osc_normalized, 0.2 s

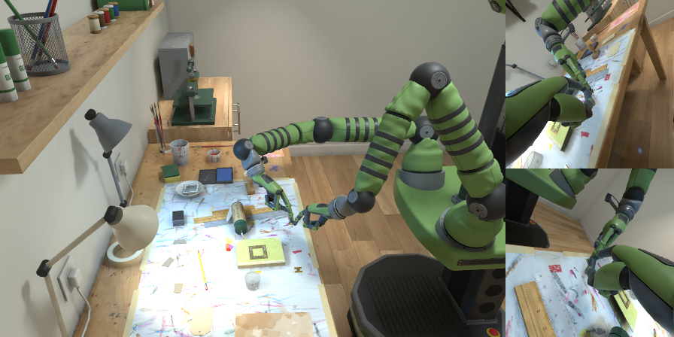R 683 35 37, 0 24 -97, -72 67 17, 0, tips 35 92 109, 30 118 144, 5 30 68. L 564 158 37, 25 0 -97, -67 72 -17, 0, tips 35 -91 108, 29 -118 144, 5 -30 68. Camera 791 1174 906, -3 -86 -51, -100 5 -1

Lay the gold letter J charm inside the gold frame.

[0.011, -0.004, 0.010, -0.003, -0.007, -0.095, 1.00, 0.000, 0.000, 0.000, 0.000, 0.000, 0.000, 0.000, 0.000, 0.000, 0.054, 0.036, 0.009, 0.003, 0.004, -0.094, 1.00, 0.000, 0.000, 0.000, 0.000, 0.000, 0.000, 0.000, 0.000, 0.000]
